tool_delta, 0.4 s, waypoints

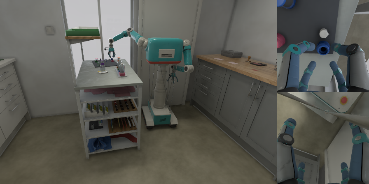R 521 776 2093, 0 100 -1, 8 1 100, 126, tips 0 -73 123, 72 0 123, 0 72 123, -72 0 123. L -366 451 2161, 0 100 0, -93 1 37, 47, tips 0 30 123, 30 0 123, 0 -30 123, -31 0 123. Base. Camera 1356, 1 42 91, 100 -2 0

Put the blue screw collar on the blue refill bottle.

L501502530500500500501t500500500i500500500m500499500r500500500 B500500500
